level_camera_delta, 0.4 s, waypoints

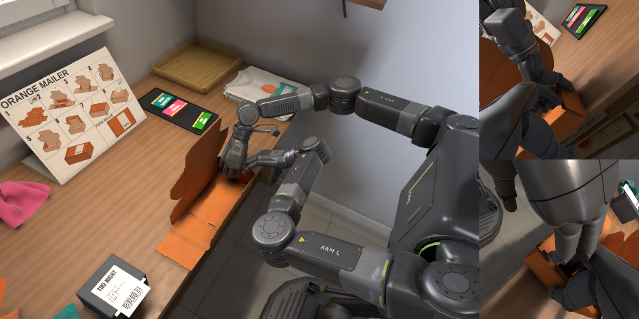R 70 817 706, -3 98 19, -26 17 -95, 6, tips 15 34 124, 20 57 125, 4 54 125, -13 54 121, -27 53 109. L 147 773 659, -24 96 -11, 86 16 -48, 71, tips 15 -4 124, 21 -89 126, 4 -90 125, -12 -90 122, -28 -92 108. Base. Camera 856, 8 73 68, 99 -10 0

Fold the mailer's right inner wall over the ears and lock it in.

R500504502500500499498t499502500i500498499m499500500r500501500l500500500 L500513498497500496499t500500500i503501501m500500500r500500500
